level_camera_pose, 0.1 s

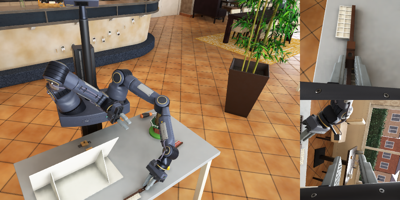R -82 723 922, 71 28 -64, 33 -94 -4, 30. L 33 1001 758, -54 75 -39, -59 0 81, 15. Base. Camera 1018, 3 52 85, 100 -5 0
R479681480571528436533406496030 L508750439446575461441500581015 B500500500

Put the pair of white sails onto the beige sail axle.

R479679480 L508749439446575461441499581000
